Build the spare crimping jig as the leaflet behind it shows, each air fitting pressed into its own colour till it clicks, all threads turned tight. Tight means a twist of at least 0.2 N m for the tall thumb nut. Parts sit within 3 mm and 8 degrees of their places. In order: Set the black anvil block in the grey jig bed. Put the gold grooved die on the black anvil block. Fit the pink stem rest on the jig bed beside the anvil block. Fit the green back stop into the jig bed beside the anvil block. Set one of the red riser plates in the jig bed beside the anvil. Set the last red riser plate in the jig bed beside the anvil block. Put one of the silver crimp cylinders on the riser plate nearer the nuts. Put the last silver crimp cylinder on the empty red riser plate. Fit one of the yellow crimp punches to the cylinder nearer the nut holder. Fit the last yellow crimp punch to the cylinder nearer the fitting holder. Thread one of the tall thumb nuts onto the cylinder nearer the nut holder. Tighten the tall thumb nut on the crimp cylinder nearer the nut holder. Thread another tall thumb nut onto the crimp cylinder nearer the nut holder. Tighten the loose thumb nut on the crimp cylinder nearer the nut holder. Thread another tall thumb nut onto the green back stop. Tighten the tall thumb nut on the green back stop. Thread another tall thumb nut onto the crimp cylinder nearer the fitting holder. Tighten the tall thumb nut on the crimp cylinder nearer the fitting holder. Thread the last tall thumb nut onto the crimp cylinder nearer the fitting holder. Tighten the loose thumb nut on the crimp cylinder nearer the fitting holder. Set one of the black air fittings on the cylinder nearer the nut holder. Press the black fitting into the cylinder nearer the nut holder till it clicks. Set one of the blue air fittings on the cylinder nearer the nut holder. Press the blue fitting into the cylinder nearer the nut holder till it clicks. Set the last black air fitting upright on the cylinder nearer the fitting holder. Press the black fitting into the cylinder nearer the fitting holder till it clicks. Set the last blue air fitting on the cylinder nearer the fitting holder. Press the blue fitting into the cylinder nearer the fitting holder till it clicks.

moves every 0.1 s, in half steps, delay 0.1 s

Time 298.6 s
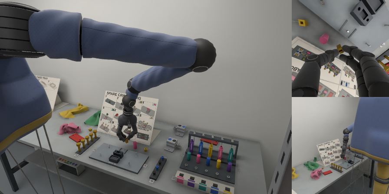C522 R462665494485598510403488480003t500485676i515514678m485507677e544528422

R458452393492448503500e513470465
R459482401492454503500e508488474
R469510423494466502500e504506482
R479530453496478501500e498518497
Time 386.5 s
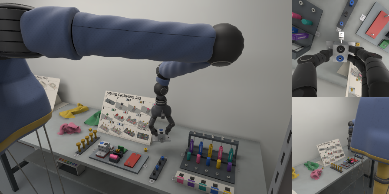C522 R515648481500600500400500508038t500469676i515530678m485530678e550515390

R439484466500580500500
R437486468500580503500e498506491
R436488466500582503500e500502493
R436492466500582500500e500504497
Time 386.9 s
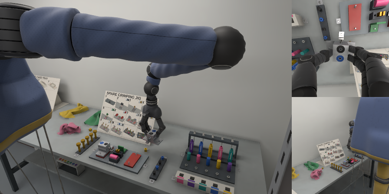C522 R502645474500600500422500563038t500469676i515530678m485530678e550517388

R435496464500582500500e499512498
R433500466501582502500e497516500
R432510464501582502500e498518501
R431520462500582503500e496526505
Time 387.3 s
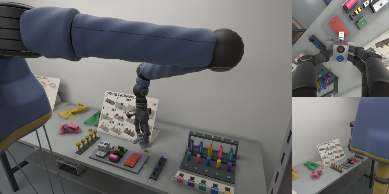C522 R489645466501600500471500596038t500469676i515530678m485530678e550519389

R436534466500580503500e496528511
R449548473501574502500
R469552483500556500500
R485546491500534500500
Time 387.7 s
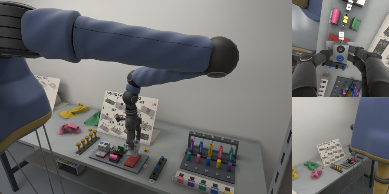C522 R477653460500600500527500596038t500469676i515530678m485530678e549525392

R495526496501516502500
R499508498
R497496500
hold
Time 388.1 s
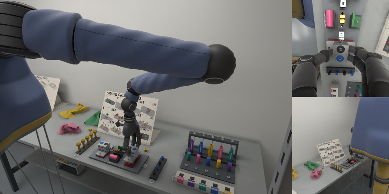C522 R475660458500600500543500590038t500469676i515530678m485530678e548530393

hold
hold
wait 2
R499498498498500501500
R499500498
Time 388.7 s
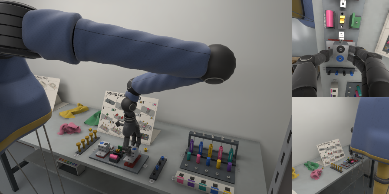C522 R475660459500600500542500591038t500469676i515530678m485530678e548530393

R497502500
R497502500
R497502500
R497504500
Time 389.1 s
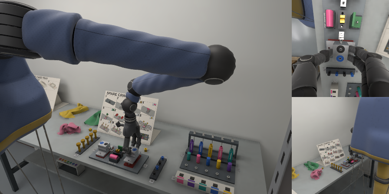C522 R475661459499600499542501591038t500469676i515530678m485530678e548530393

R497508500
R499512498
R499510498
R496508498
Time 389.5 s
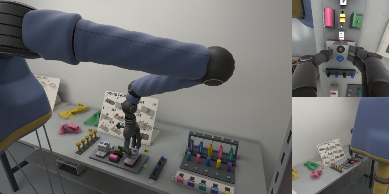C522 R475664459499600499542501591038t500469676i515530678m485530678e548531393

hold
R497500500
hold
hold
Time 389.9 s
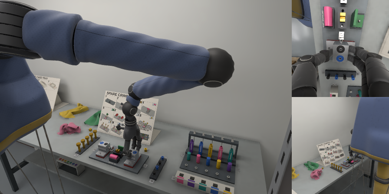C522 R475666458499600499542501591038t500469676i515530678m485530678e548532393

R497498500t500520493i500484495m500483495
Rt500507498i500494499m500494499
Rt500499500i500501500m500501500
Rt500498500i500502500m500502500
Rt500497500i500503500m500503500
Rt500496500i500504500m500504500
Rt500495500i500504500m500505500
Rt500497500
Ri500502500m500502500
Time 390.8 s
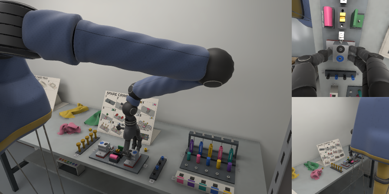C522 R475666459499600499542501591048t500464676i515534678m485535678e548533393

hold
R497496500
hold
R497494500
R496484498
R496472498e505480494
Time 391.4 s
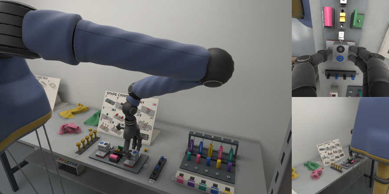C522 R475665459499600499542501591051t500462676i515536678m485537678e548532393

R497464500
R499464498
R498476497
hold
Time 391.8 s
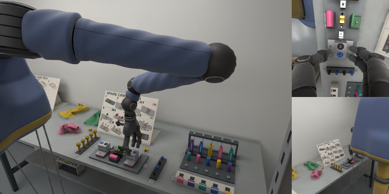C522 R475659458499600499542501591051t500462676i515536678m485537678e548529393

R498496501
hold
hold
hold
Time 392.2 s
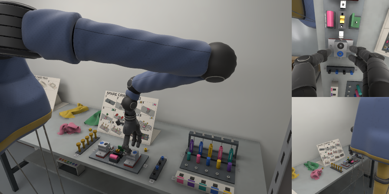C522 R475658459499600499542501591051t500462676i515536678m485537678e548528393

R496498498
hold
R496498501
hold
R497498500
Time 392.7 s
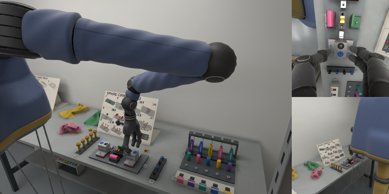C522 R475658458499600499542501591051t500462676i515536678m485537678e548528393

hold
R492490503t500507500i500492500m500492500
R483474513501498502500t500511500i500488500m500488500
R463464534504494502500t500511500i500488500m500488500
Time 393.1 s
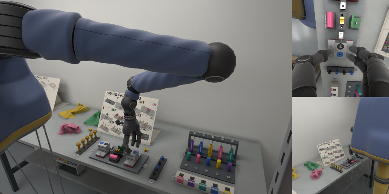C522 R474657459499600499542501591045t500465676i515533678m485533678e548528393

R440464559506492505500i500494500m500494500
R419474578508490507500t500506499i500495499m500495499e489512581
R410480590509488508500t500502501i500497500m500497500e484514593
R406486595510486507500t500505499i500495499m500495499e480518596
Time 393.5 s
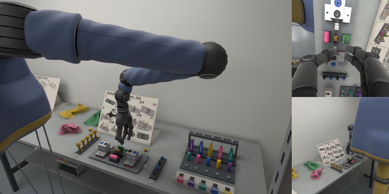C522 R461651472495600504536498593026t500475676i515524678m485524678e547529406

R404488594512486509500t500515495i500488496m500487496e477522588
R402492593513486510500t500504499i500498499m500497499e472526582
R405496593513486510500t500511497i500492498m500492498e472528575
R405498593513484513500t500492504i500505503m500506503e468528570
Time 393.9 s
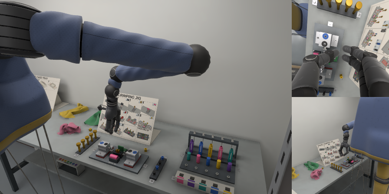C522 R442650492488599511527493596009t500484674i515516676m485516676e541534427

R406502595513484513500t500493503m500505502e466530567
R407506592513486513500i500506502e462536562
R407508592513486513500e459534562
R406512595511486511500
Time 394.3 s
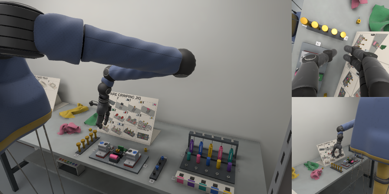C522 R422651513478596516517487598020t500478677i515520678m485520678e533540445

R408518594511486511500
R408528591510486513500e450548553
R415536586510488513500e448546550
R428544573509490511500e452546539
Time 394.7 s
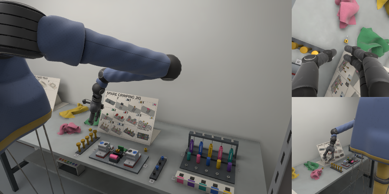C522 R403656532468593519508483598021t500478677i515521678m485521678e521548460

R446556554506492508500e460548523
R469556532506494505500e474542505
R487548513
R498534501
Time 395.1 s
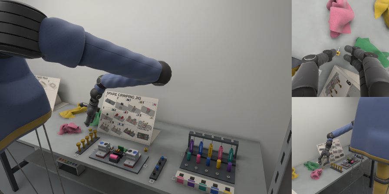C522 R392667543462590520504479598021t500478677i515521678m485521678e512557467

R500516497501500502500
hold
hold
hold
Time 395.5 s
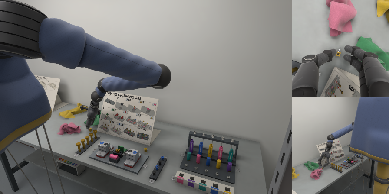C522 R392670543462590521504479598021t500478677i515521678m485521678e511560466

hold
hold
R500498497
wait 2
R497498500
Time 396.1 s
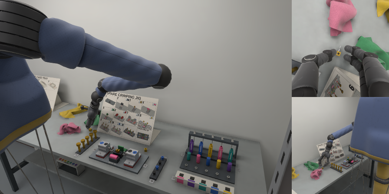C522 R393670543462590521504479598021t500478677i515521678m485521678e511560466

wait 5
R494508499500498500500
R492520499
R493526498
R496526498
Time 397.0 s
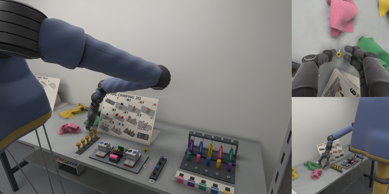C522 R392673543461590521503479598021t500478677i515521678m485521678e510561466

R498522497
R497518500
R497508500
Re499496506
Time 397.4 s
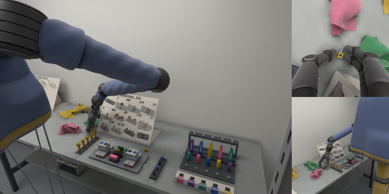C522 R392677542461590520503479598020t500478676i515521678m485521678e509564465

hold
hold
R497500500t500503500i500496500m500496500
R497498500t500504500i500495500
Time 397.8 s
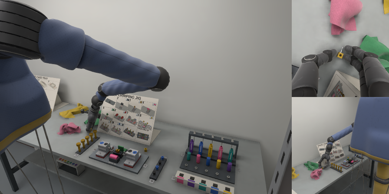C522 R392677542461590520503479598020t500478676i515521678m485521678e509563466

Rm500495500
Rt500504500i500495500m500495500
Rt500504500i500495500m500495500
Ri500495500m500499500
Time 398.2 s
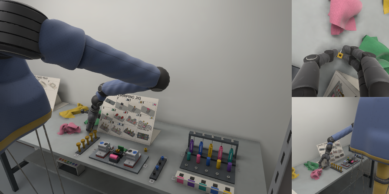C522 R392677542461590521503479598011t500483676i515515678m485516678e509563466

Rt500499500i500495500m500501500
Ri500495500
Ri500495500
Rt500503499i500499499m500497499
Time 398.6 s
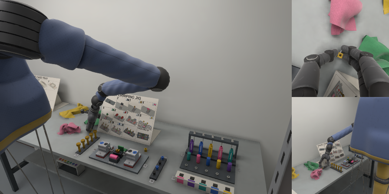C522 R392677542461590521503479598009t500482677i515510678m485517678e509563466

Rt500506498i500499498m500495498
hold
R499494498499498498500
R500476497499494498500
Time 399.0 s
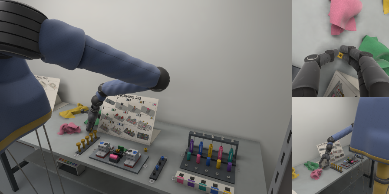C522 R392677542461590521503479598005t500485676i515508676m485516678e509563466

R505454494500486500500
R523438480500460500500
R542428465500432500500e533416513
R554424456500414500500e527398525
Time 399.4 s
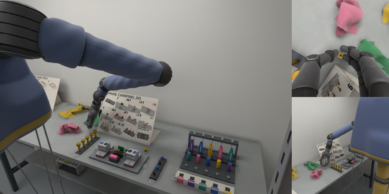C522 R395668539458590513483479596005t500485676i515508676m485516678e512557467

R556430452499406498500e514398535
R556440444499404498500e500404543
R555452437496402498500e488408550
R552468430496402498500e476420554
